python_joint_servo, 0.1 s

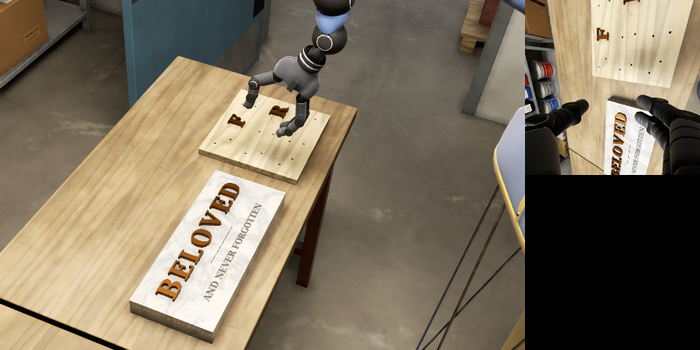R joints 100 64 -111 133 -71 -31 -5, 645 -355 184, 44 -6 -90, -84 32 -43, 79, tips 0 -51 177, 15 50 178, -15 50 178. Torso joints 809. Base. Camera 716 916 1182, -4 -73 -69, -100 -2 8
arm.servo_j([1.745, 1.115, -1.944, 2.326, -1.233, -0.536, -0.086])
arm.gripper.move(0.079)
arm.move_thumb(0.000, -0.051, 0.177)
arm.move_index(0.015, 0.050, 0.178)
arm.move_middle(-0.015, 0.050, 0.178)
torso.move(0.809)
base.move(0.000, 0.000, 0.000)

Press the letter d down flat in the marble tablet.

arm.servo_j([1.745, 1.121, -1.951, 2.336, -1.234, -0.560, -0.089])
arm.gripper.move(0.078)
arm.move_thumb(0.000, -0.052, 0.177)
